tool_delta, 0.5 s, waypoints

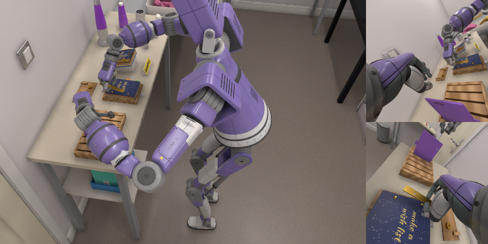R -329 1094 1125, 0 100 0, -44 0 -90, 4, tips 17 32 106, 19 60 108, 6 43 69, -10 41 61. L -365 956 875, -18 89 42, 36 46 -81, 13, tips 15 -33 124, 24 -61 125, 7 -61 125, -10 -40 66. Base. Camera 2012, 1 77 64, 100 -2 0

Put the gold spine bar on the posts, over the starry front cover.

R537491512500500469497t500502498i501496498m500500500r500500500 L500500500t500500500i500500500m500501500r500500500 B500500500
